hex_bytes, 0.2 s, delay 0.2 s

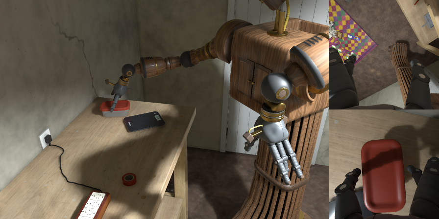R -340 865 1606, -47 88 -1, -2 0 100, 111, tips 0 -66 145, 23 99 132, 0 62 147, -23 99 132. L 266 585 708, 0 100 0, -47 0 88, 126, tips 0 76 145, 23 -101 130, 0 -74 147, -23 -101 130. Camera 936, -2 50 87, 100 4 0

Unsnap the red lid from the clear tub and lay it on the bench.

7E581E7ED7FD7FF80636180080F7FA8008008008007DA7FF8008008007ED8087FD800800806000800800800800800800800800800800800800
